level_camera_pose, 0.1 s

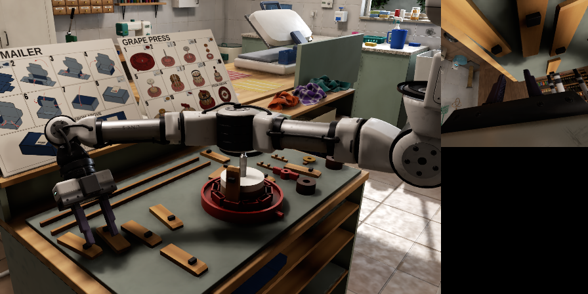R -229 463 671, 41 77 -49, 76 1 65, 39. Base. Camera 1412, 1 37 93, 100 -2 0
R443616418541577451576501565039 B500500500

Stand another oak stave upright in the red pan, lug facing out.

R443616418541577451576501564039 B510492501
